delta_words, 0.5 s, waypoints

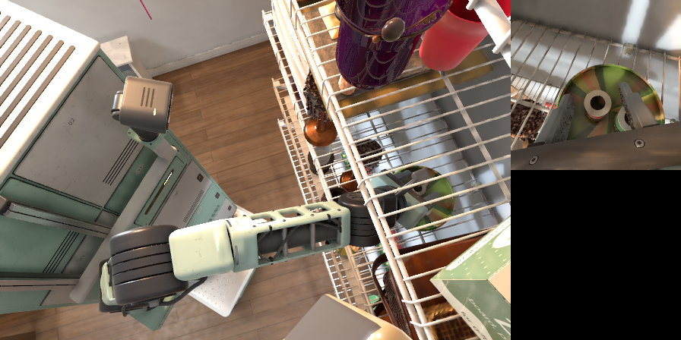R 248 747 186, 66 64 39, 64 -20 -74, 57. Camera 1124, -12 95 30, 99 12 0

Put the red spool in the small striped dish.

R near 1 close 30
